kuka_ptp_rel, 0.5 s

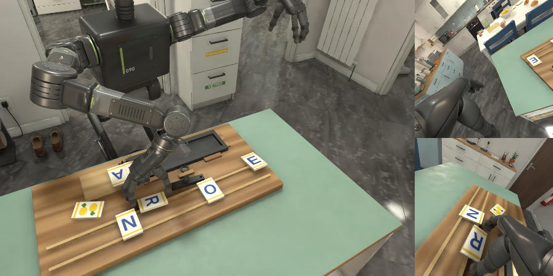R joints 114 24 -117 81 -95 103 -19, 573 -239 888, 21 -5 -98, -27 -96 -1, 85, tips 15 -3 124, 24 96 125, 6 96 125, -10 40 66, -21 39 60. L joints 129 70 -77 101 90 -98 30, 449 378 1151, 0 0 -100, -100 0 0, 96, tips 15 12 123, 21 -106 124, 4 -106 125, -13 -107 122, -28 -104 102. Torso joints 206. Base. Camera 1032 -425 1532, -57 47 -67, 62 78 2

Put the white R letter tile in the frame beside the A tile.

R: PTP_REL {A1 -0.66, A2 -0.14, A3 -0.19, A4 -0.38, A5 -0.35, A6 -0.52, A7 0.06}
R: GRIP(85.0)
L: PTP_REL {A1 -0.02, A2 -0.09, A3 -0.03, A4 -0.07, A5 -0.03, A6 0.01, A7 0.01}
